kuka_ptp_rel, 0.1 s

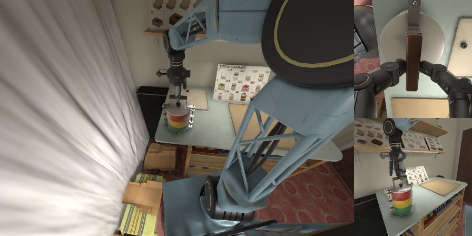R joints 14 3 26 110 -5 69 31, 558 84 276, 0 -6 -100, 96 -29 2, 16, tips 0 -21 175, 30 108 170, 0 18 177, -30 95 177. Torso joints 472. Base. Camera 17 189 697, 66 -12 -74, -18 -98 0

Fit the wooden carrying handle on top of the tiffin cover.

PTP_REL {A1 0.01, A2 -0.14, A3 -0.03, A4 -0.25, A5 0.08, A6 0.36, A7 -0.10}
GRIP(1.6)
